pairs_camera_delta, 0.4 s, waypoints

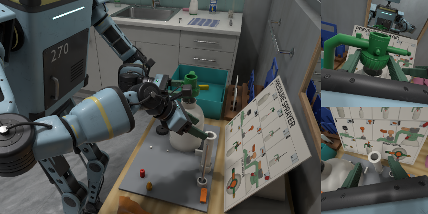R 114 62 735, 76 43 50, 23 54 -81, 64. L 93 -58 839, 98 11 -15, -18 54 -82, 63. Base. Camera 651, 1 -84 -55

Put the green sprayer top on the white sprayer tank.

R: position x=+0 y=+0 z=+0 | L: position x=+0 y=+14 z=+7 rotation rx=+0.0 ry=-0.2 rz=+0.5 grip=-14 | base forward=+0 left=+1 turn_left=+0.0
